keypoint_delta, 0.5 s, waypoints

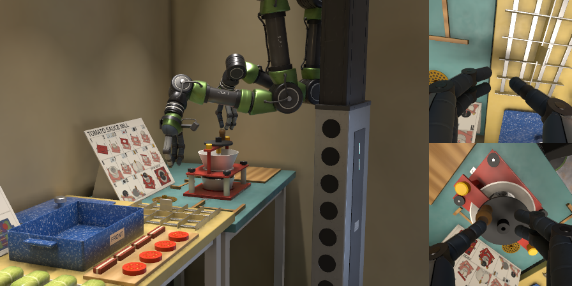R 42 280 2168, -1 100 0, 49 0 -87, 36, tips 0 -27 145, 12 26 147, -12 26 146. L -131 343 1765, 0 100 0, -32 0 -95, 23, tips 0 20 145, 12 -20 146, -12 -20 146. Base. Camera 536, 0 16 99, 100 0 0

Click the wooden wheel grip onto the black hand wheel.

R501525499504500495499500503t500499500i500500500m500499500 L501500500501499505498499496t500500500i500499500m500500500
